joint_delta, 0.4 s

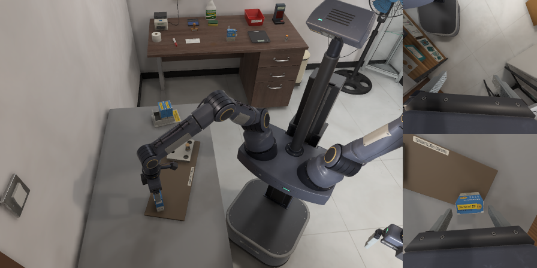R joints -8 47 -41 65 11 69 12, 571 -371 952, 0 0 -100, 60 80 0, 85. L joints 21 4 0 90 -19 79 -18, 376 422 1088, 0 0 -100, 0 100 0, 110. Torso joints 508. Base. Camera 936 130 1930, -55 -40 -73, -59 81 0

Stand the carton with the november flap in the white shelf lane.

R519530514525510445493500 B500500500
